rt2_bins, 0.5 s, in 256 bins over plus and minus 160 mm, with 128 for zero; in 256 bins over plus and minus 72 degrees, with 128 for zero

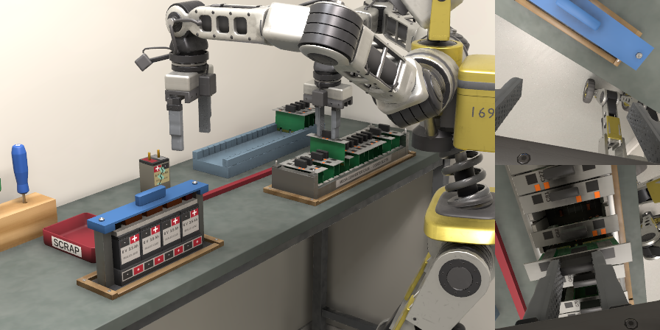R 310 -172 127, -1 -6 -100, -95 31 -1, 31. L 419 381 265, 0 0 -100, 0 -100 0, 110. Base. Camera -183 1695 687, 33 -89 -32, -94 -35 -1

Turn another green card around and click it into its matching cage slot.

0 128 128 98 128 128 128 206 128 128 128 128 128 128 0 128 128 128
